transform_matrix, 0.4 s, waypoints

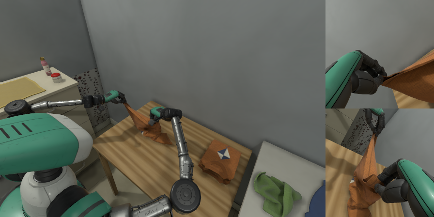R 612 -29 194, 11 23 -97, 31 92 25, 0, tips 18 50 121, 21 61 126, 4 54 124, -13 51 122, -28 53 109. L 623 248 199, 60 -13 -79, -77 15 -62, 0, tips 14 -51 120, 24 -56 126, 4 -54 125, -12 -49 122, -28 -51 109. Base. Camera 114 -447 812, 63 46 -63, 60 -80 3
right matrix: -0.944 0.313 0.105 0.612 0.330 0.916 0.230 -0.029 -0.024 0.252 -0.967 0.194; gripper: 0.000; thumb: 0.018 0.050 0.121; index: 0.021 0.061 0.126; middle: 0.004 0.054 0.124; ring: -0.013 0.051 0.122; little: -0.028 0.053 0.109
left matrix: -0.195 -0.775 0.602 0.623 -0.981 0.146 -0.130 0.248 0.013 -0.615 -0.788 0.199; gripper: 0.000; thumb: 0.014 -0.051 0.120; index: 0.024 -0.056 0.126; middle: 0.004 -0.054 0.125; ring: -0.012 -0.049 0.122; little: -0.028 -0.051 0.109
base: 0.000 0.000 0.000

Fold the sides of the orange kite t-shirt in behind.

right matrix: -0.893 0.451 0.014 0.619 0.428 0.836 0.343 -0.052 0.143 0.312 -0.939 0.235; thumb: 0.020 0.073 0.107; index: 0.020 0.037 0.116; middle: 0.005 0.047 0.120; ring: -0.013 0.052 0.122; little: -0.028 0.054 0.109
left matrix: -0.143 -0.767 0.625 0.630 -0.990 0.105 -0.096 0.230 0.008 -0.632 -0.775 0.242; thumb: 0.020 -0.072 0.107; index: 0.019 -0.035 0.116; middle: 0.005 -0.046 0.121
